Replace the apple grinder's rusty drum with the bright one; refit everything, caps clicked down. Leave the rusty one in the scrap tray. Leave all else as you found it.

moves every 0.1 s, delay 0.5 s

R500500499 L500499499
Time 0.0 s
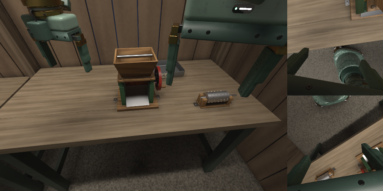C541 R526532296500600500404500526110e589490262 L445543332500600499597499474110e389510293 E515541

hold
R502499500500502500500
R504499501500506500500
R507500501501510500500
R510501501501514500500
R512501501500517501500
R514501502500521501500
R517502502501525501500e514508497 L500500500
R520503501501528501500e516509496
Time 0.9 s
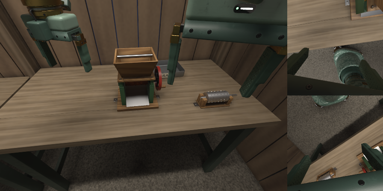C541 R528532296500600500405500532110e590490261 L445543332500600499597499474110e389510293 E515541

R522504502500531501500e517509494
R523504502500534501500e517509493
R525505501500537501500
R527506500500540501500
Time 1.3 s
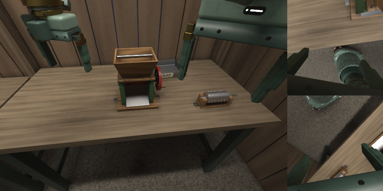C541 R533533297499600501419499558110e596492260 L445543332500600499597499474110e389510293 E515541

R529507499500542501500
R530508498500544501500
R530509497500546501500
R530510496499548502500
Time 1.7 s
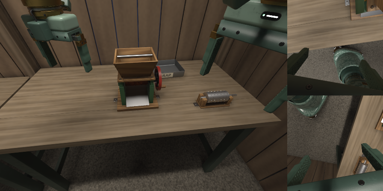C541 R543535298498600502457497590110e604496256 L445544332501600499597499474110e389510293 E515541

R531511494499549502500
R531512493499549501500
R530513492499549502500
R529513491499550502500
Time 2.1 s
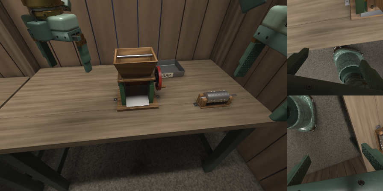C541 R556539298498600503522497597110e613501250 L445544332500600499597499474110e389510293 E515541

R528513490498550501500
R527514488498549501500
R526514487499548501500
R525514486499546501500
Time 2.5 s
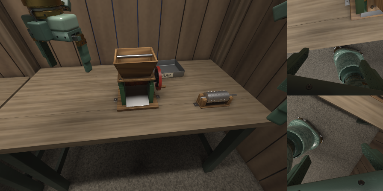C541 R570545296497600504583500556110e622509242 L445544332500600499597499474110e389510293 E515541

R524513486498545501500
R521513486498544501500
R519512486498541500500
R517512486498539500500
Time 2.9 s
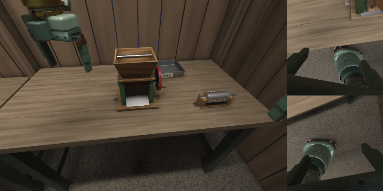C541 R583551291498600504598503483110e628516233 L445544332501600499597499474110e389510293 E515541

R516511487499536500500
R514510487499533500500e502507482
R512509488499530500500
R510508489499526500500
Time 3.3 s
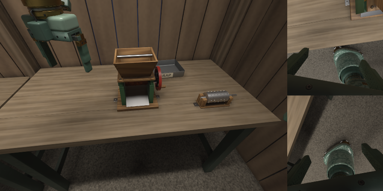C541 R593557285498600503565503424110e632523224 L445544332500600499597499474110e389510293 E515541

R509507490499522500500
R507505492499518500500
R505504493499515499500
R504503495499511499500
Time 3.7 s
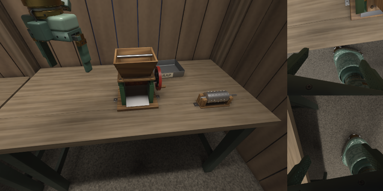C541 R600562279499600502516502401110e634527216 L445543332500600499597499474110e389510293 E515541

R502502497500506500500
R501501498500503500500
hold
hold
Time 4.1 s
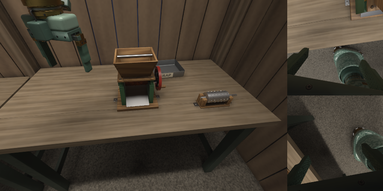C541 R604565275500600500484500401110e635529212 L445543332500600499597499474110e389510293 E515541

hold
L505499497500504500460
L511499494500508500460e505493501
L517499491500513500460e509489502
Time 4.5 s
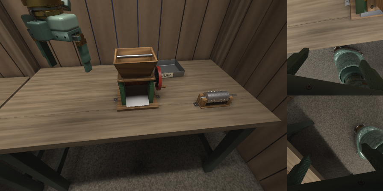C541 R605566274500600500475500403110e635530211 L445543332500600499597499474110e389510293 E515541

L522498489500517500474e510491504
L524499489500518500500e512491505
L524499489500518500500
L523498489500518500500
L524498488500519499500e514493506
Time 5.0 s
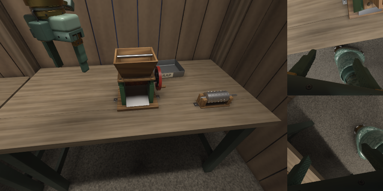C541 R605566274500600500475500403110e635530211 L449543331500600499594499466070e391507294 E515541

L524499488500519499500e514492505
L523499489500518500500e516494507
L524499489500518500500e517494507
L524498488500518500500
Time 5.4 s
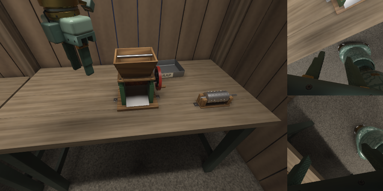C541 R605566274500600500475500403110e635530211 L459543326500600499581500441044e397504297 E515541

L524498488500518500500
L524498488500518499500
L524499489500518499500
L523499489500518500500
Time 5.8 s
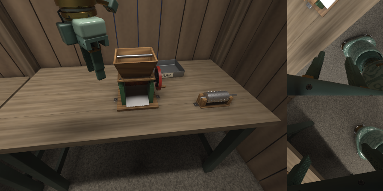C541 R605566274500600500475500403110e635530211 L470542322500600499561500421044e405501300 E515541

L524498488500518500500
L524498488500518499500
L523499489500519499500
L523499489500519500500
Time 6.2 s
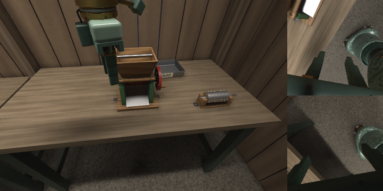C541 R605566274500600500475500403110e635530211 L481542317500600500536500407044e413500303 E515541

L524498489500518500500
L523498489500517500500
L518499490500514500500
L512500493500510499500
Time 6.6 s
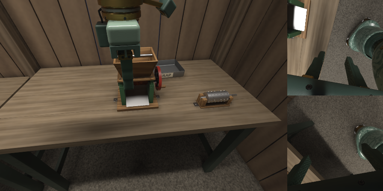C541 R605566274500600500475500403110e635530211 L492541312500600500509500400044e423500307 E515541

L506499496500505499500
L502499499
hold
hold
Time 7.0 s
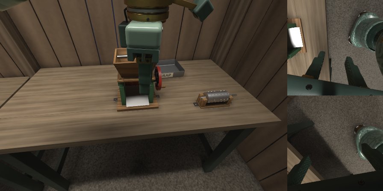C541 R605566274500600500475500403110e635530211 L502541307499600500481500402044e433500309 E515541

hold
B501500501
B503500502
B505499503
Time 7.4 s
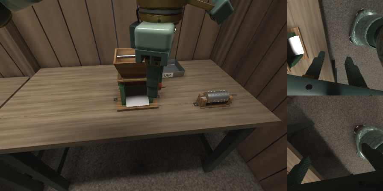C541 R605566274500600500475500403110e635530211 L505540306500600500475500403044e435500309 E515541

B507499505
B509498507
B511498508
B512498509
B514498510
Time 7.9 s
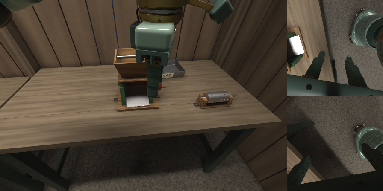C541 R605566274500600500475500403110e635530212 L505540306500600500475500403044e435500310 E515541

B516498512
B517498513
B519497514
B520497515
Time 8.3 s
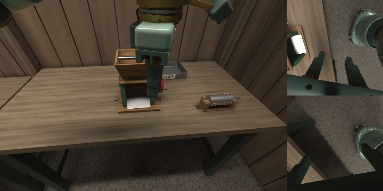C541 R605566274500600500475500403110e635530212 L505540306500600500475500403044e434500310 E515541

B521497516
B522497517
B523496517
B524496517
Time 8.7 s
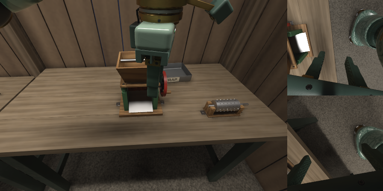C541 R605566274500600500475500403110e635530213 L505540306500600500475500403044e434500310 E515541

B525496518
B525497519
B525497519
B525496518
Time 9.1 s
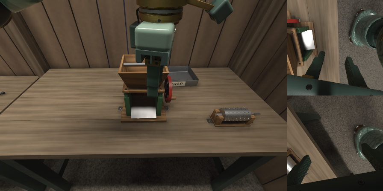C541 R605566274500600500475500403110e635530213 L505540306500600500475500403044e434500310 E515541

B525496519
B525496519
B525497518
B524497517
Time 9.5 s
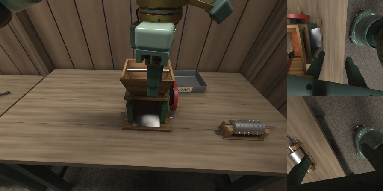C541 R605566274500600500475500403110e635530213 L505540306500600500475500403044e434500310 E515541

B523496517
B522496517
B521497516
B520497515
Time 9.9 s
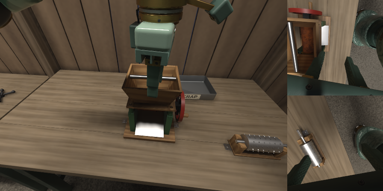C541 R605566274500600500475500403110e635530213 L505540306500600500475500403044e434500310 E515541

B519497514
B518498513
B516498512
B514498511
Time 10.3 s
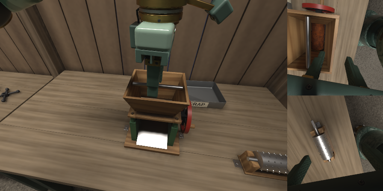C541 R605566274500600500475500403110e635530213 L505540306500600500475500403044e434500310 E515541

B513498509
B511498508
B509498507
B507499505
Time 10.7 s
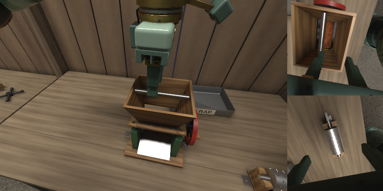C541 R605566274500600500475500403110e635530213 L505540306500600500475500403044e434500310 E515541

B505499504
B503500502
hold
hold
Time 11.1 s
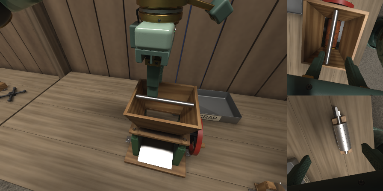C541 R605566274500600500475500403110e635530212 L505540306500600500475500403044e434500309 E515541

hold
hold
hold
hold
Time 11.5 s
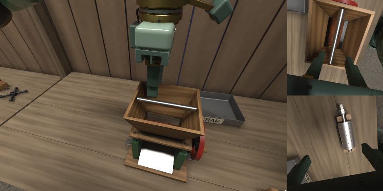C541 R605566274500600500475500403110e635530211 L505540306500600500475500403044e434500309 E515541

R500500500 L500500500
Re499495498 Le500499500
Re499492497 Le499497500
R499500499e499490497 L499500499e499496500
Re499489497 Le499496500
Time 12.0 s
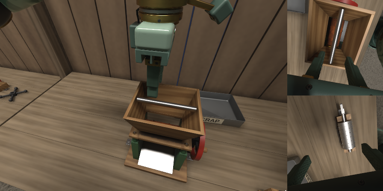C541 R605566274500600500475500403110e635530211 L505540306500600500475500403044e434500309 E515541

Re499487497 Le499496500
Re498486496 L500501500e499495500
Re498484496 Le499495499
Re498484497 Le499495499
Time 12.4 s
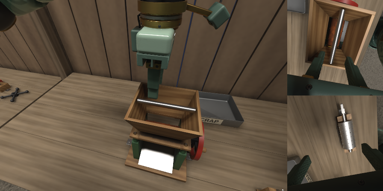C541 R605570276500600500475500403110e635531212 L505544308500600500475500403044e435503311 E515541

Re498486498 Le499495499
R500499501e498486498 Le499494498
Re498483498 L500499499e499494498
Re498482498 Le499494498
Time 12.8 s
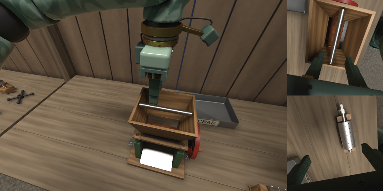C541 R606578280500600500475500403110e635533214 L506553312500600500475500403044e435509315 E515541

Re498484498 Le499494498
Re498484499 Le499494498
Re498485499 L500499499e499495498
R499498500e498489499 Le499496499
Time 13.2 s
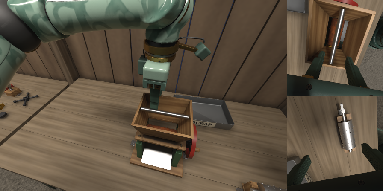C541 R607587284500600500475500403110e636535218 L507562316500600500475500403044e436515318 E515541

Re499491499 Le499496498
L500499500
R500498500 L500498500
R500499499
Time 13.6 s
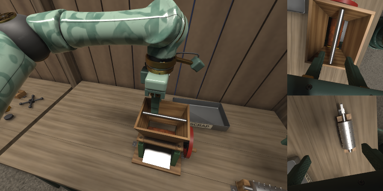C541 R608596287500600500475500403110e636536221 L508570320500600500475500403044e437521320 E515541

hold
hold
E494502
E473511
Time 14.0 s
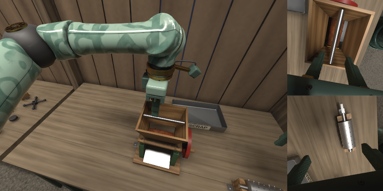C541 R609600289500600500475500403110e636538222 L509574321500600500475500403044e437524321 E515541

E444523
E421533
E418534
E437526
hold
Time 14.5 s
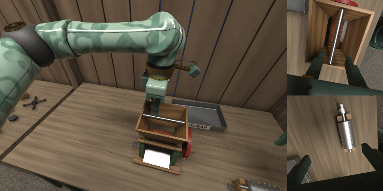C542 R608599290501600500476500403110e636537224 L507574321500600500476500403044e436524320 E514542

hold
hold
hold
hold
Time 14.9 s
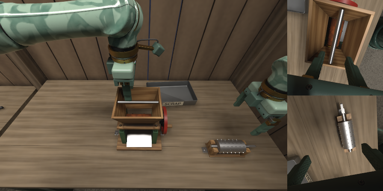C549 R584597323501600500508500400110e631535268 L479571321500600500508500400044e411521298 E496549

hold
L501501500
L508509502
L515519505500499500500
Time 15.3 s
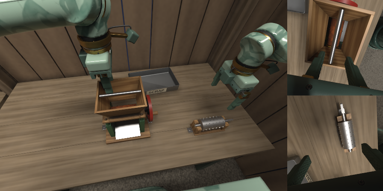C551 R576596330501600500516500401110e627534280 L471570319500600500516500401044e406520291 E492551

L515529505
L512535504
L506532501
L502525499
L500514499
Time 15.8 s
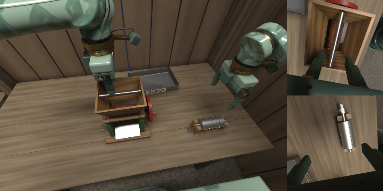C551 R576596330501600500516500401110e627534280 L475575321500600500517500401044e409523293 E492551

L500504500
hold
L500499499500500499460
L500500499500500499460
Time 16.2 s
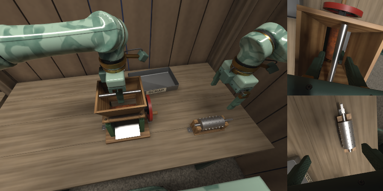C551 R576596330501600500516500401110e627534280 L478589322499600500517500401044e412532295 E492551

L499500500500500500474
hold
hold
hold
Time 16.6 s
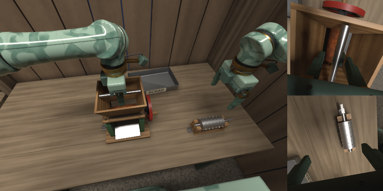C551 R576596330501600500516500401110e627534280 L478590322500600500517500401026e411533295 E492551

L500491500
L499482499
L493472498
L483467496
L468475494
L455488493
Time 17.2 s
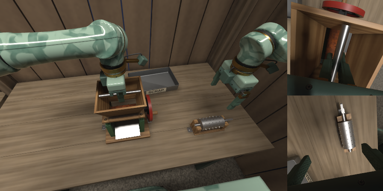C551 R576596330501600500516500401110e627534280 L478590322500600500517500401013e411533295 E492551

L449496492
L447499491
L448499491
L448500491
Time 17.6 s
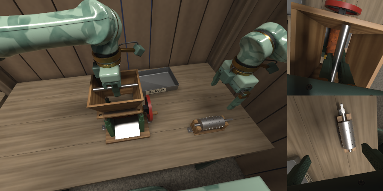C551 R576596330500600500516500401110e627534280 L472578321500600500517500401013e404525291 E492551

L449502491
L450506492
L455518493
L463531494
